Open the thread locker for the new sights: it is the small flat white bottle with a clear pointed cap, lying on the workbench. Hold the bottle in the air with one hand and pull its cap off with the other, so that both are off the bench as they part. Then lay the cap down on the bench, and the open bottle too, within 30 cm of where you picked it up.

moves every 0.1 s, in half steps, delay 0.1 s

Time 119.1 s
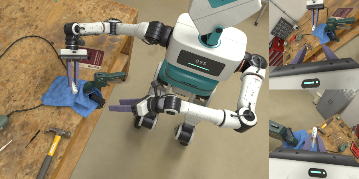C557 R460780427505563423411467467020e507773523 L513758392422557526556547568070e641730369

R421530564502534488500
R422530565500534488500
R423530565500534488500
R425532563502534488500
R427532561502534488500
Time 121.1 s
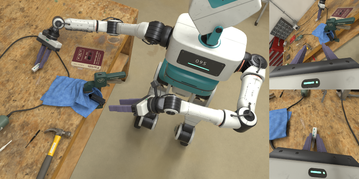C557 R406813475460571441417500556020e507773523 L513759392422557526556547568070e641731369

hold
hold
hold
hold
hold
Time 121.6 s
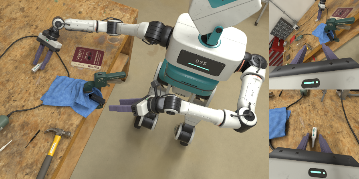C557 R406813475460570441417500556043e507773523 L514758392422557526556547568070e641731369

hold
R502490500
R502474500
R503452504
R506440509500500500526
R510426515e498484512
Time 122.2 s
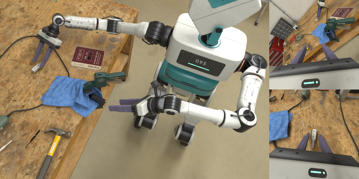C557 R407806476460571441417500556044e507772525 L513759392422557526556547568070e641731369

R513418520
R514422522
R513434520
R510450515
R508466511
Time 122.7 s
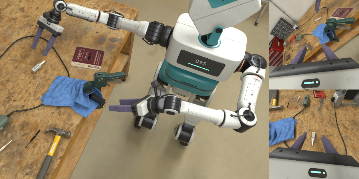C557 R410786482460571441417500556070e507766529 L513758392422557526556547568070e640731369

R503484508
R500496502
R500500500
hold
hold
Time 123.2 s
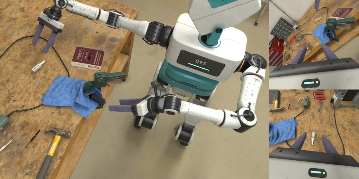C557 R411783483461571441417500556070e507765529 L513759392422557526556547568070e640731369

hold
hold
hold
hold
hold
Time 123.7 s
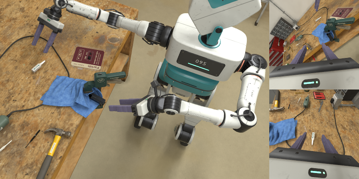C557 R411783483461571441417500556070e507765529 L513758392422557526556547568070e640731369

done
